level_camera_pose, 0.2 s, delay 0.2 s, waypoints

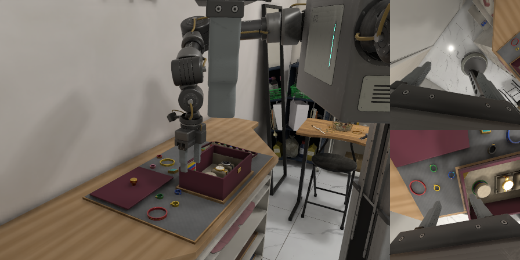R -6 423 914, 1 100 0, 51 0 86, 68. L 24 60 303, 0 100 0, 4 0 100, 110. Base. Camera 552, 1 32 95, 100 -2 0
R499606478501600500551500586068 L506515326500600500504500600110 B500500500

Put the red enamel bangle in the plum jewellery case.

R486612465500600500551500586068
